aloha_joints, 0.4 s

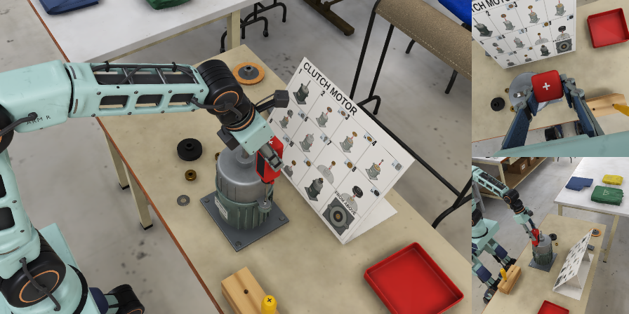R joints -11 3 -16 109 4 43 -7, 535 -26 343, 42 1 -91, 0 -100 0, 41. Torso joints 306. Base. Camera 141 -516 1130, 33 52 -79, 84 -54 0
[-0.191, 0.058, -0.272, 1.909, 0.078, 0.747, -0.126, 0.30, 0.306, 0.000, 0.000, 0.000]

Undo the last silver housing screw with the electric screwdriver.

[-0.189, 0.066, -0.271, 1.911, 0.080, 0.748, -0.130, 0.20, 0.306, 0.000, 0.000, 0.000]
